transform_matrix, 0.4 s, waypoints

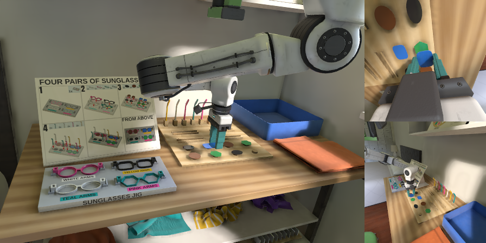R 660 65 76, 0 0 -100, -99 -12 0, 39. Base. Camera -172 419 508, 90 -23 -37, -21 -97 9
matrix: 0.124 -0.992 0.001 0.660 -0.992 -0.124 -0.005 0.065 0.005 0.000 -1.000 0.076; gripper: 0.039
base: 0.000 0.000 0.000

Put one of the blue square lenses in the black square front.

matrix: 0.136 -0.991 -0.002 0.632 -0.991 -0.136 -0.001 0.228 0.000 0.002 -1.000 0.075; gripper: 0.034
